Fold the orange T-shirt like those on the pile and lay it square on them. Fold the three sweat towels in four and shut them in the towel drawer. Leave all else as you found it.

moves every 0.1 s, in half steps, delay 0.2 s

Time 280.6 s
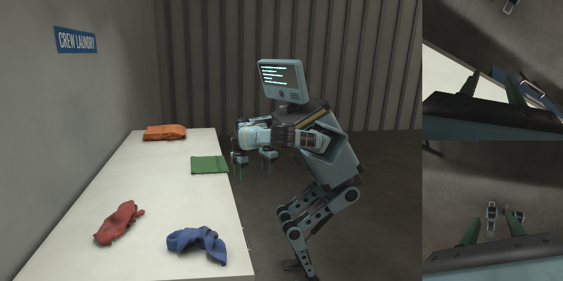C518 R572661611500600500460500592055e545614682 L534661594500600500542500409055e572587530

B508499493
B520497481
B534495468
B545493457
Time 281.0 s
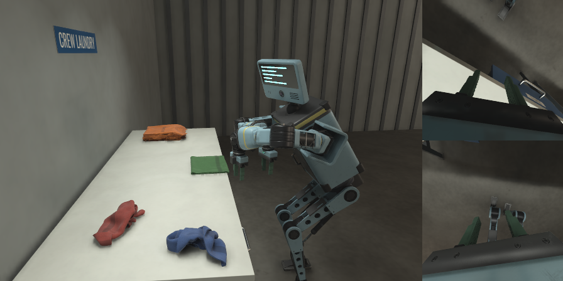C518 R570661612499600500462500592055e542614685 L531661596500600500540500409055e565587533

B554492449
B558491445
L499500502 B558490444
B555491447
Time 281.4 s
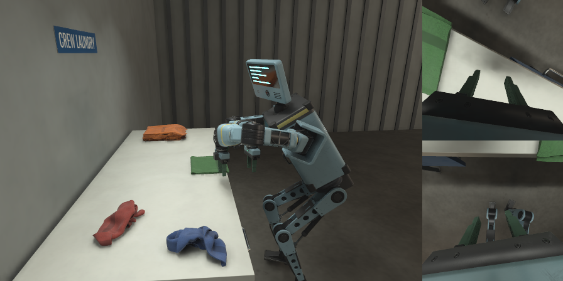C518 R544661626500600500475500597055e526614704 L504661615500600500527500404055e526587549

B549492453
B540494462
B528496473
B513498486
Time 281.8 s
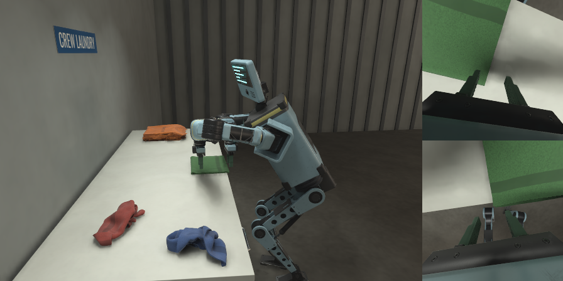C518 R518661645500600500490500600055e514614724 L476661641501600499512499401055e491587571

hold
hold
hold
hold
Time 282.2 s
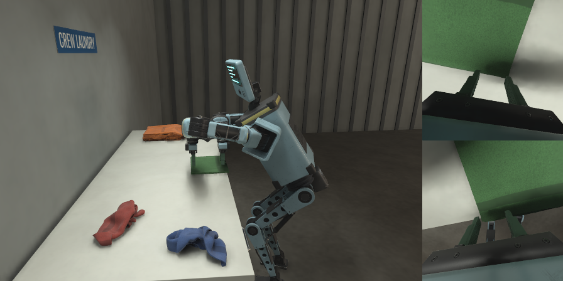C518 R513661650500600500494500600055e512614727 L471661648500600499508499400055e485587575

hold
hold
hold
R500508500 L501508498
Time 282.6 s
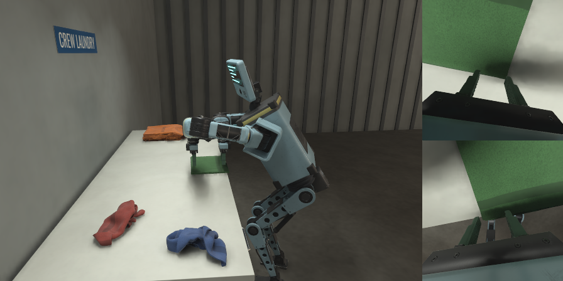C518 R513661650500600500494500600055e512614727 L471661648500600500508500400055e486587575

R502516501500500500497 L503516499500500500497
R503524499 L503526497
R503530499 L504530495
R503532499 L504532495
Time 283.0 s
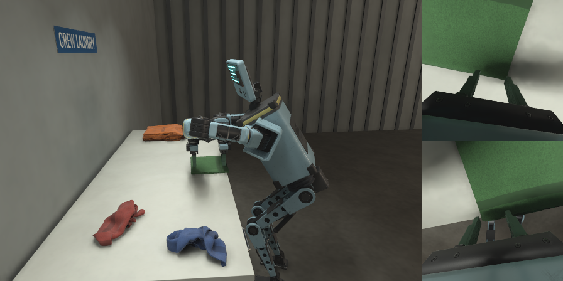C518 R514663650500600500494500600052e512616727 L472663647500600500508500400052e485589575

R504530499500500500496 L506530496502500501496
R504524501 L505526498
R502516501 L503516497
R500508500 L501508498
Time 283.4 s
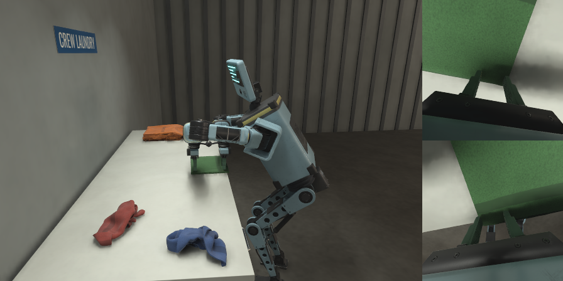C518 R514670650500600500494500600048e513620727 L473670646500600500508500400048e484592574

hold
hold
hold
R500502500 L500502500
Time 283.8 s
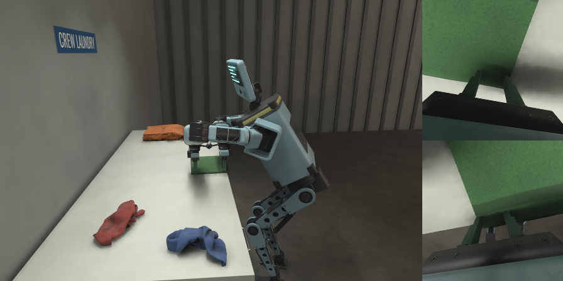C518 R514672650500600500494500600048e513620727 L473672646500600500508500400048e484593574

R500504500 L500504500
R500506500 L500506500
R500508500 L500506500
R500508500 L500506500
hold
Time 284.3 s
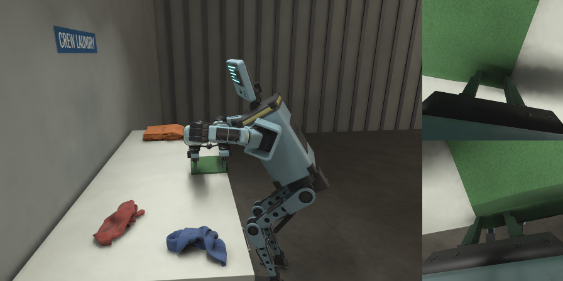C518 R514673650500600500494500600048e513621727 L473672646500600500508500400047e484593574

R500506500 L500506500
hold
R500506500500500500496 L500506500500500500496
R499506502 L499506502
R499506504501500498495 L499506504500502500496
R500506506 L498506506
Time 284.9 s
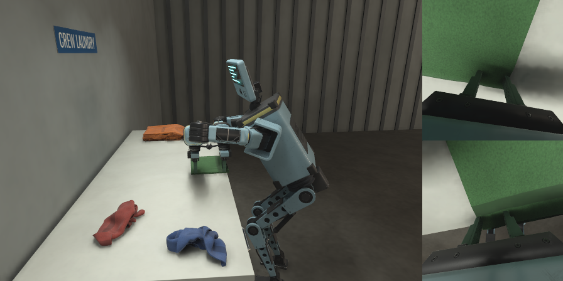C518 R514673650499600500494500600044e513621727 L473673646500600500508500400044e484593574

R500506506500500500496 L500506506500500500495
R500508506
R498506506500500500496 L499506504500500500496
R498506506 L498506506
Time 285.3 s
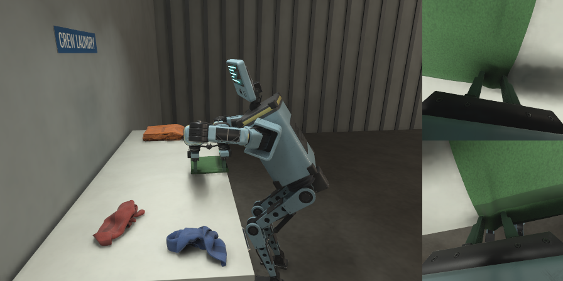C518 R514673651500600500494500600035e513621728 L473673647499600500508500400035e484593575

R500508506500500500496 L500506506501500498496
R500508506 L500508506
R500506506501500498496 L501506504500500500495
R499506508 L501506504
